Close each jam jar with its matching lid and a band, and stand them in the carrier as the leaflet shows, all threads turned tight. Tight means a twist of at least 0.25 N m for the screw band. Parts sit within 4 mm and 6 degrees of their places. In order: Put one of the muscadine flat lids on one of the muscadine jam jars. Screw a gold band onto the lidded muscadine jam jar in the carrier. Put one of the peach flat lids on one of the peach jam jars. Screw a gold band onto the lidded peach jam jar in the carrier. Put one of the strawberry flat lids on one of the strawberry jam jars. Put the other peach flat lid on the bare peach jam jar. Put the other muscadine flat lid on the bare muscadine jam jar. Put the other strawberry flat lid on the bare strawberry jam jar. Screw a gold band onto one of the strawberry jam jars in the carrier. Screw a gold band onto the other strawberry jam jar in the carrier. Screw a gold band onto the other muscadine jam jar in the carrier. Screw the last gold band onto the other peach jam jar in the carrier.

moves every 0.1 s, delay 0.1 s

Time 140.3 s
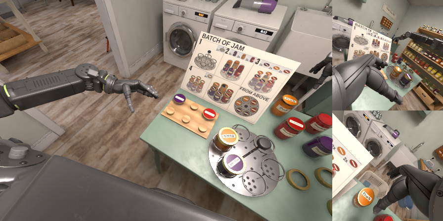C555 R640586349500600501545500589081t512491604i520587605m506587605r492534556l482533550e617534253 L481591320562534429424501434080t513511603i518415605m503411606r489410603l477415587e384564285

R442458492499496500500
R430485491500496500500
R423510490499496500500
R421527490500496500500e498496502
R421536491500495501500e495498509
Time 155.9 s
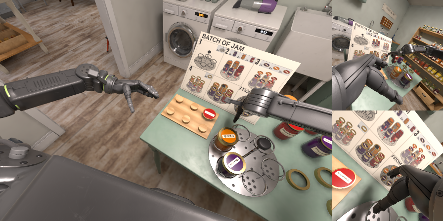C555 R573623331500600500554501584081t513491604i520587605m506587605r492534555l482533550e616559258 L481592320562534429424501434080t513511603i518415605m503411606r489410603l477415587e384564285

R447514520501507500500e449481554
R461515515501505500500e456484541
R473515510501504500500e465489529
R485511506e478494517
hold
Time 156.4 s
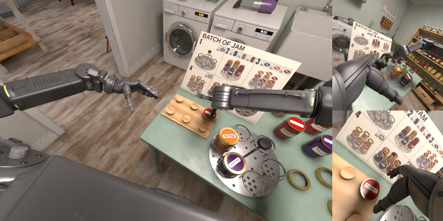C556 R555628338500600500561500580081t513491604i520587605m506587605r492534555l482533550e598552278 L482591320562534429425501434080t513511603i518415605m503411606r489410603l477415587e385564284

hold
R500500499
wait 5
R502500498
hold
hold
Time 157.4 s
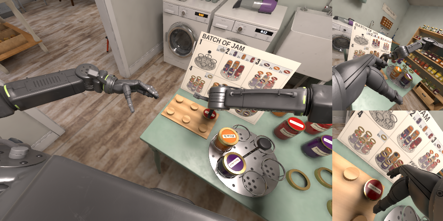C555 R554630339500600500561500579081t513491604i520587605m506587605r492534555l482533550e595552280 L481592320562534429425501434080t513511603i518415605m503411606r489410603l477415587e385564285

hold
hold
R500505501t500499500i500501500m500501500
R498511503
R497519504
R496525504
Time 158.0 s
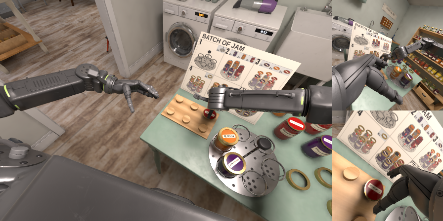C555 R554632340500600500561500579081t513490604i520587605m506588605r492534555l482533550e595552280 L481592320562534429425501434080t513511603i518415605m503411606r489410603l477415587e385564285

R498526503
R499524501
R499519500500500500500e493510503
R500514499
R500508499
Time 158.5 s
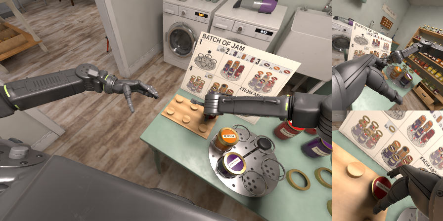C555 R553641341500600500561500579081t513490604i520587605m506588605r492534555l482533550e591559282 L481591320562534429425501434080t513511603i518415605m503411606r489410603l477415587e385564285

hold
hold
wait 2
Rt500506501i500495500m500495500
Rt500512501i500489500m500489500
Rt500512501m500488500
